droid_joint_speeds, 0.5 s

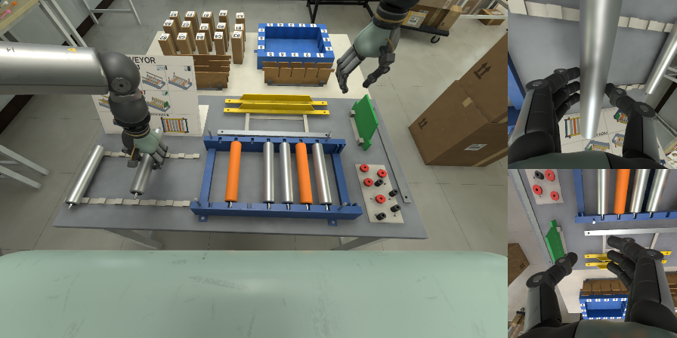R joints 129 29 -135 83 -72 36 46, 607 -282 318, 0 0 -100, 0 100 0, 45, tips 0 -32 145, 23 31 146, 0 31 146, -23 31 146. L joints 110 47 -126 114 -78 -3 62, 469 342 137, 1 27 -96, 3 96 27, 35, tips 0 27 144, 23 -25 146, 0 -26 147, -23 -26 147. Torso joints 749. Base. Head 0 60. Camera 123 0 678, 50 0 -87, 0 -100 0

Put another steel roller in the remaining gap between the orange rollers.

[0.00, 0.00, 0.00, 0.00, 0.00, 0.00, 0.00, 0.64, 0.000, 0.000, 0.000, 0.000, 0.000, 0.000, 0.000, 0.000, 0.000, 0.000, 0.000, 0.000, 0.00, -0.34, 0.17, 0.06, 0.18, 0.27, 0.40, 0.84, 0.000, 0.000, 0.000, 0.000, 0.000, 0.000, 0.000, 0.000, 0.000, 0.000, 0.000, 0.000, 0.002, 0.000, 0.000, 0.000, 0.00, 0.00]
